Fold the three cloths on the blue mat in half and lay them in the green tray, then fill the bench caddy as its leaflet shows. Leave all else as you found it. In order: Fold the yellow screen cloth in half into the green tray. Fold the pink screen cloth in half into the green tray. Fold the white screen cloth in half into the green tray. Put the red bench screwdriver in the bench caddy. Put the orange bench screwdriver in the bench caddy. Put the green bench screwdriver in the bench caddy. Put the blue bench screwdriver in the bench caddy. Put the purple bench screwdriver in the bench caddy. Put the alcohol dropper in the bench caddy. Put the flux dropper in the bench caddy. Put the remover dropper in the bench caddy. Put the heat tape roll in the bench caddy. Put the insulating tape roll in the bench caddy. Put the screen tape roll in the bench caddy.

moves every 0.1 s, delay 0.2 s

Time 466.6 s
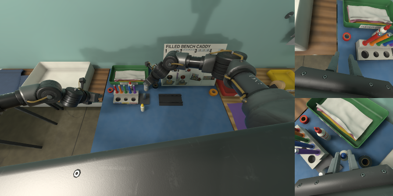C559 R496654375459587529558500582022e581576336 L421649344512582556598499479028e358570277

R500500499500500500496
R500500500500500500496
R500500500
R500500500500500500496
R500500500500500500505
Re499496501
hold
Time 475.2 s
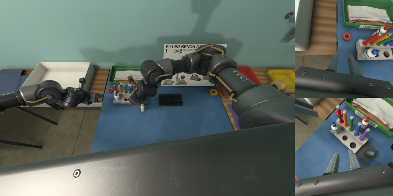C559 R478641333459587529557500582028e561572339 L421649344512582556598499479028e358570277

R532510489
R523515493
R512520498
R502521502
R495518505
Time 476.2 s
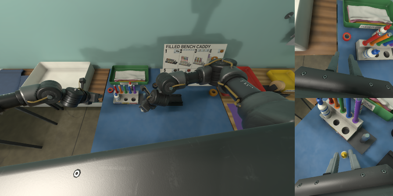C559 R491654330459587528557500582028e578584334 L421649344512582556598499479028e358570277

hold
R500500500
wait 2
R500500500500501500496
R501500500501501501500
R500500499501500501496
R501500499500500500496
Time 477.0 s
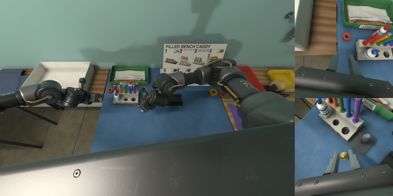C559 R490655331459587528557500582028e577584334 L421649344512582556598499479028e358570277

hold
R500500500500500500496
R499500500500500500496
hold
R500500500500500500496
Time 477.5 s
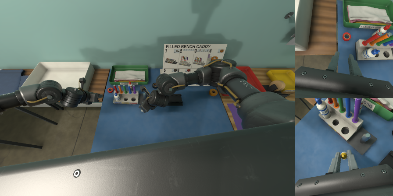C559 R491655330459586529558500582020e578584333 L421649344512582556598499479028e358570277

hold
R501500500500500500496
R500500500500500500505
R500498500
R500492500
R499485501
R493479504
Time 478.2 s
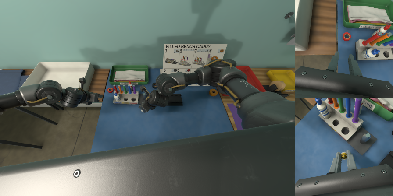C559 R490655330459587529558500582016e577584334 L421649344512582556598499479028e358570277

R485478508
R476480513
R470485516
R467489518
R467491519e472489504
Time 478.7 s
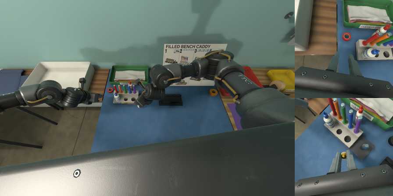C559 R483645334459587529558500582016e571577337 L421649345512582556598499479028e358570277

R468495519
R469498520
R469502519
R473505517
R481509511
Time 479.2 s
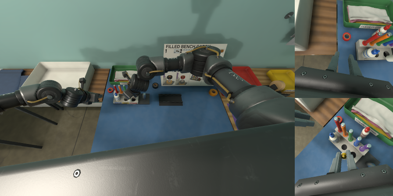C559 R465643345459587529558500582016e553573338 L421649344512582556598499479028e358570277

R491511506
R498508502
R500503500
hold
hold
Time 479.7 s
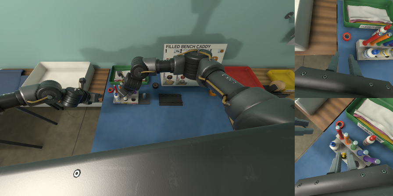C559 R460646348459587529558500582016e549575337 L421649344512582556598499479028e358570277

R500502500
R501503500
R501504499
R501504499
R500504500
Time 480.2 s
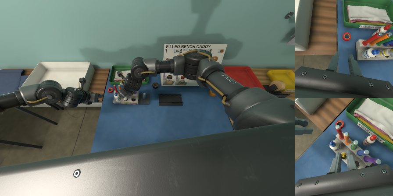C559 R460647348459587529558500582016e549576337 L421649344512582556598499479028e358570277

R500504500
R500504500
R500503500
hold
hold
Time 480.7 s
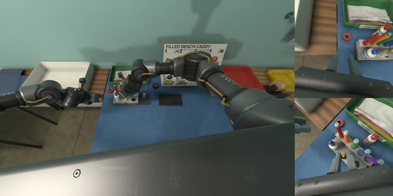C559 R460650348459587529558500582016e549578336 L421649344512582556598499479028e358570277

R500500500
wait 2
R500503499
R500506499
R501507500
R501505500
R500504500
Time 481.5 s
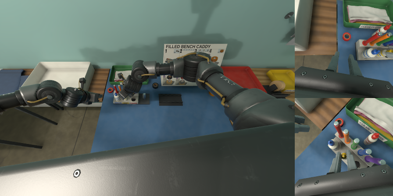C559 R460651348459587529558500582016e549579336 L421649344512582556598499479028e358570277

R500503500
hold
hold
R500500500499500500512e499496501
hold
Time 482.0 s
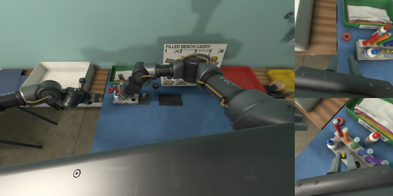C559 R460653348459586529558500582016e549580335 L421649345512582556598499479028e358570277

hold
hold
hold
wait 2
R502497499
R503494498
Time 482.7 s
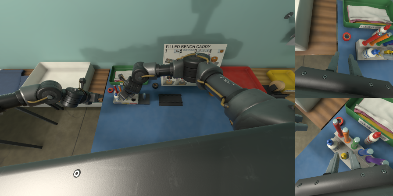C559 R460653348459587528558501582028e549579336 L421649344512582556598499479028e358571277

R505490497
R506487496
R507484496
R507483497500499500500
R508477499501497500500
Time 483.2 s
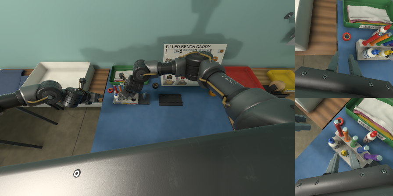C559 R462648347459587528558501582028e552576337 L421649344512582556598499479028e358571277

R509471502501496499500
R509471508500495499500
R509477514500494500500e512479506
R508486523500493500500
R508493530500493500500
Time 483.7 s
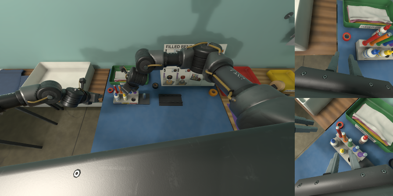C559 R467635349457587526552500586028e557568340 L421649345512582556598499479028e358571277

R508497534500492500500
R508498534500492500500
R508503530500493500500
R507509527500494500500
R506520521500495500500
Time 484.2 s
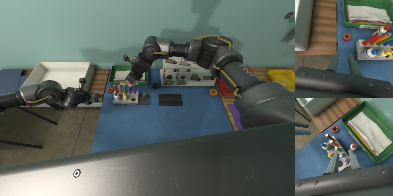C559 R470633364455587521541500591028e561564341 L420649344512582556598499479028e358570277

R503527516500496500500
R498532511
R493531508
R491525505
R492518504
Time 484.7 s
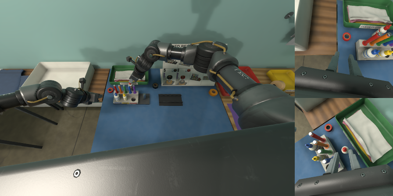C559 R471645373453587517534500594028e560569340 L420649344512582556598500479028e358570277

R493512503e489504498
R495510502e490502499
R496507501
R497506501
hold
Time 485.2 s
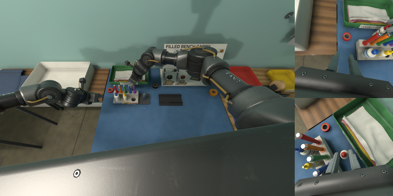C559 R467653375453587517534500594028e553574338 L421649344512582556598499479028e358570277

hold
hold
R500500500500499501496
hold
R500501500500500500496
R500500500500500500496
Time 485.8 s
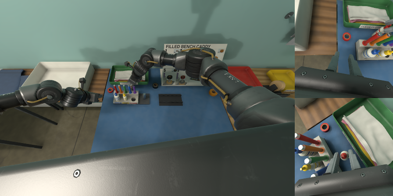C559 R467654375453587517534500594028e552575338 L421649345512582556598499479028e358570277

hold
R500499500500500500496
R500500499500500500496
hold
R500500500500500500496
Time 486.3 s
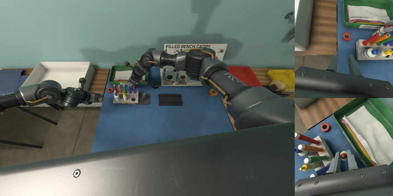C559 R467654375453587517534500594020e552575337 L421649344512582556598499479028e358570277

R500500500500500500496
hold
R500499500500500500496
R501499500500500500505
hold
R500500500
R500496500
R500489500
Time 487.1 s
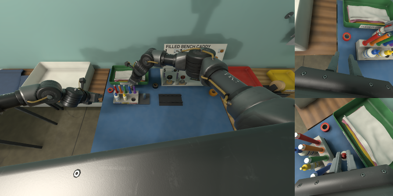C559 R467654375453587517534500594016e552575337 L421649344512582556598499479028e358570277

R500478500
R501468499500501500500
R501462499
R501461499500502500500
R500462498
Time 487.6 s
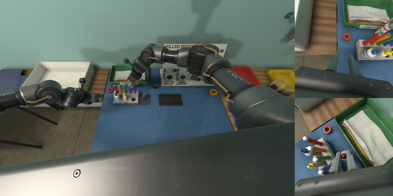C559 R467647375453586517534500594016e554570339 L421649344512582556598499479028e358570277

R500461498499502500500e503474505
R501462496499502500500
R503465491500503500500
R504470483500504500500
R506477476500506500500
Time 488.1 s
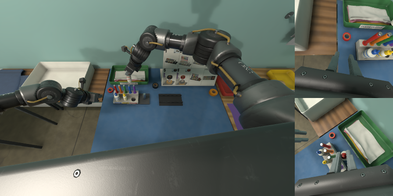C559 R467627374453587519537500593016e557558341 L421649344512582556598499479028e358570277

R508485470500507500500
R508492466500508500500
R508501467499508500500
R507509469499508500500e499504499
R506518474500507499500
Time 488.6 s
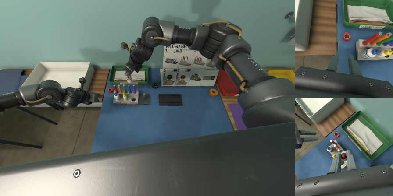C559 R470616361456586524547500588016e562554342 L421649345512582556598499479028e358570277

R504526479500506499500
R503534486
R502537493500502500500
R502538497
R501538498
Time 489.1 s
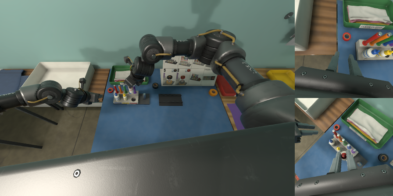C559 R473629349459587528557500582016e561564341 L421649345512582556598499479028e358571277

R501535499e503524494
R500527500e503517496
R500516500e502510497
R500507499e501506498
Re501500500
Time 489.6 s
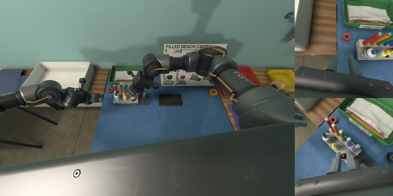C559 R473644348459587529558500582016e562574338 L421649344512582556598499479028e358570277

hold
hold
R500501500
R500502500
R500503500
